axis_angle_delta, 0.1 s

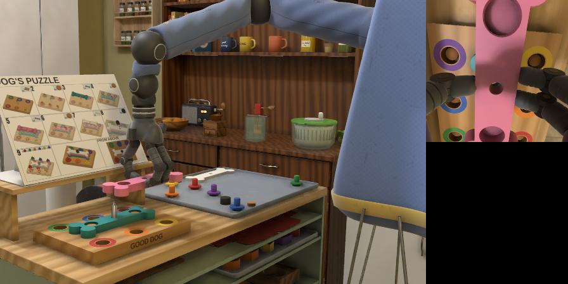R 721 101 1006, 0 -1 -100, -100 4 0, 40, tips 0 -33 159, 15 30 160, -15 30 160. Base. Camera -245 1116 1338, 58 -80 -15, -81 -59 1

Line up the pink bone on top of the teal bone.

position: 0.5 5.3 0.8; rotation: 0.68 -0.72 0.12 0.4; gripper: 2.5; thumb: 0.0 1.3 -0.6; index: 0.0 -1.0 -0.4; middle: 0.0 -1.2 -0.4
base: 0.0 0.0 0.0
